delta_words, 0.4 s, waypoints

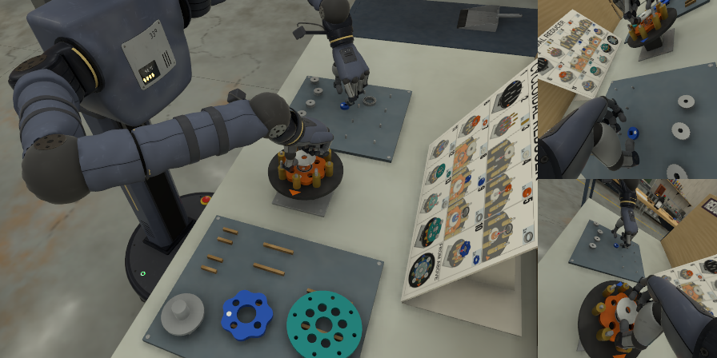R 15 616 623, -3 100 3, 70 0 71, 24, tips 16 20 107, 16 73 108, 6 45 63, -10 43 56, -22 42 51. L 133 682 902, 0 100 0, -30 0 95, 20, tips 16 -22 106, 17 -71 108, 6 -43 75, -10 -40 66, -21 -39 59. Base. Camera 707, -7 73 68, 100 9 0

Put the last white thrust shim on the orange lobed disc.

R down 10 close 15t500509497i501491497m500500500r500500501l500500500 L right 0 close 1t500500501i500500500m500500500r500500500l500500500 B500500500
